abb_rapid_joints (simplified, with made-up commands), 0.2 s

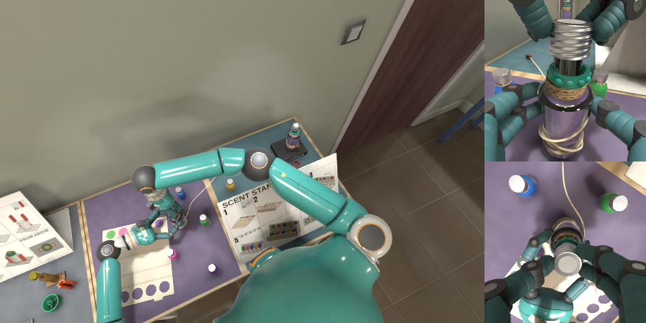R joints 125 8 -81 53 105 -90 -132, 481 167 161, 0 0 -100, -92 -39 0, 22, tips 0 -19 145, 12 18 147, -12 21 147. L joints 37 54 -14 92 -52 70 -167, 477 172 83, 4 -97 -25, -100 -4 1, 43, tips 0 29 145, 12 -31 146, -12 -29 147. Torso joints 434. Base. Camera 81 98 1022, 42 -24 -87, -54 -84 -3
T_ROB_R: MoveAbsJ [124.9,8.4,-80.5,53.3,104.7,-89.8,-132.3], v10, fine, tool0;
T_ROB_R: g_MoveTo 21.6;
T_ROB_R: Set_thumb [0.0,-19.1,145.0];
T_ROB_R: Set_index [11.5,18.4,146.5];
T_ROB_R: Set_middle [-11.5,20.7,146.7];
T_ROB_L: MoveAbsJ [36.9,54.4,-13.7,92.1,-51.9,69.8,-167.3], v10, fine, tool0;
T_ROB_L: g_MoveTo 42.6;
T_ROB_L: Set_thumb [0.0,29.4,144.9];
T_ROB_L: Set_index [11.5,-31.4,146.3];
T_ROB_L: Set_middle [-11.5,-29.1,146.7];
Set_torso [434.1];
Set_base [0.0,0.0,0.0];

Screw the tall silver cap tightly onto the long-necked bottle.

T_ROB_R: g_MoveTo 5.6;
T_ROB_R: Set_thumb [0.0,9.9,129.7];
T_ROB_R: Set_index [11.5,-6.5,136.1];
T_ROB_R: Set_middle [-11.5,-5.6,136.2];
T_ROB_L: MoveAbsJ [36.9,54.4,-13.7,92.1,-51.9,69.7,-167.3], v10, fine, tool0;
T_ROB_L: g_MoveTo 28.0;
T_ROB_L: Set_thumb [0.0,-1.5,132.0];
T_ROB_L: Set_index [11.5,-6.2,138.5];
T_ROB_L: Set_middle [-11.5,-2.9,137.9];
Set_base [0.0,-0.2,0.0];
